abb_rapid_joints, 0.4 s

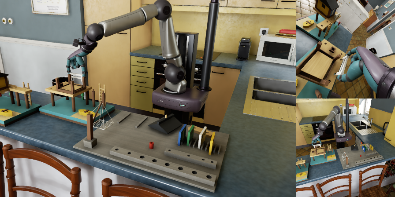R joints 35 18 -4 89 -34 54 69, 426 -384 172, 0 0 -100, -1 -100 0, 51, tips 15 3 124, 15 93 126, 6 45 64, -10 42 57, -22 41 52. Torso joints 642. Base. Camera 1315 393 496, -85 -37 -36, -41 91 3
MoveAbsJ [34.8,18.0,-3.7,88.8,-34.3,54.2,68.6], vmax, fine, tool0;
g_MoveTo 51.2;
Set_thumb [15.1,2.8,124.3];
Set_index [15.0,93.1,125.7];
Set_middle [6.3,44.7,64.5];
Set_ring [-9.7,41.9,57.4];
Set_little [-21.8,41.2,52.3];
Set_torso [642.0];
Set_base [0.0,0.0,0.0];

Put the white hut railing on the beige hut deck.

MoveAbsJ [34.2,19.0,-3.9,88.7,-35.2,54.2,69.4], vmax, fine, tool0;
g_MoveTo 36.2;
Set_thumb [14.9,10.7,125.2];
Set_index [14.9,84.4,126.2];
Set_middle [6.3,44.8,64.5];
Set_ring [-9.8,42.1,57.2];
Set_little [-21.1,40.4,52.9];
Set_base [-0.2,0.0,0.0];
